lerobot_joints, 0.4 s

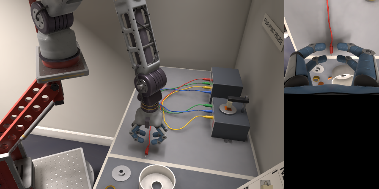R joints 62 50 109 1 21 -33, 419 -459 48, 0 1 -100, 86 -51 0, 25, tips 19 -21 131, 18 20 130, -18 21 131, -18 -20 131. Torso joints 566. Base. Camera 172 -1034 675, 30 77 -56, 94 -35 1
{"j1.pos": 62.5, "j2.pos": 50.2, "j3.pos": 109.4, "j4.pos": 0.8, "j5.pos": 20.8, "j6.pos": -32.8, "grip.pos": 20, "thumb_x.pos": 18.6, "thumb_y.pos": -20.6, "thumb_z.pos": 130.8, "index_x.pos": 18.4, "index_y.pos": 20.4, "index_z.pos": 130.4, "middle_x.pos": -18.4, "middle_y.pos": 20.5, "middle_z.pos": 130.6, "ring_x.pos": -18.4, "ring_y.pos": -20.5, "ring_z.pos": 130.7, "t1.pos": 565.6, "forward.pos": 0.0, "left.pos": 0.0, "turn_left.pos": 0.0}

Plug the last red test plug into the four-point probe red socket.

{"j1.pos": 62.4, "j2.pos": 51.4, "j3.pos": 109.3, "j4.pos": 0.0, "j5.pos": 19.3, "j6.pos": -31.6, "grip.pos": 20, "thumb_x.pos": 18.6, "thumb_y.pos": -20.8, "thumb_z.pos": 130.6, "index_x.pos": 18.4, "index_y.pos": 20.3, "index_z.pos": 130.4, "middle_x.pos": -18.4, "middle_y.pos": 20.4, "middle_z.pos": 130.7, "ring_x.pos": -18.4, "ring_y.pos": -20.8, "ring_z.pos": 130.6, "t1.pos": 565.7, "forward.pos": 0.0, "left.pos": 0.0, "turn_left.pos": 0.0}
